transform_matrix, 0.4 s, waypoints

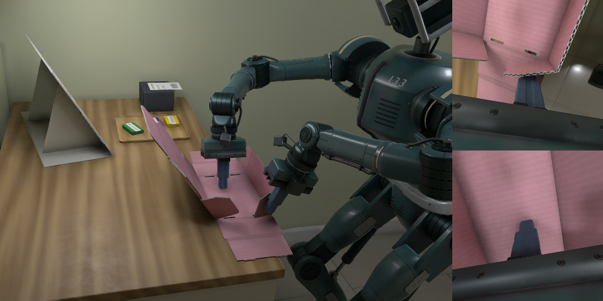R 505 -36 817, 2 25 -97, 100 1 2, 0. L 436 135 846, 34 -17 -93, -94 -6 -34, 0. Base. Camera 837 1043 1464, -27 -86 -44, -96 26 7
right matrix: -0.010 1.000 0.017 0.505 0.967 0.005 0.253 -0.036 0.253 0.019 -0.967 0.817; gripper: 0.000
left matrix: 0.001 -0.940 0.341 0.436 -0.984 -0.061 -0.165 0.135 0.176 -0.336 -0.925 0.846; gripper: 0.000
base: 0.000 0.000 0.000

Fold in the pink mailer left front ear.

right matrix: 0.000 1.000 0.002 0.502 0.916 -0.001 0.401 -0.043 0.401 0.002 -0.916 0.803
left matrix: 0.002 -0.939 0.344 0.445 -0.984 -0.062 -0.166 0.092 0.177 -0.338 -0.924 0.849
